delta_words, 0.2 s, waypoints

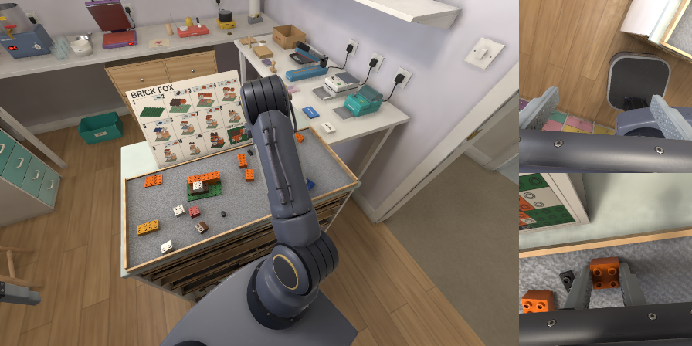R 0 633 643, 0 100 0, 94 0 34, 31. L -452 426 7, 0 100 0, 76 0 65, 110. Base. Head -40 52. Camera 660, 0 79 61, 100 0 0

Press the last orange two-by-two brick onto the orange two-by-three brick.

R right 1 close 31 B500500500 E500500
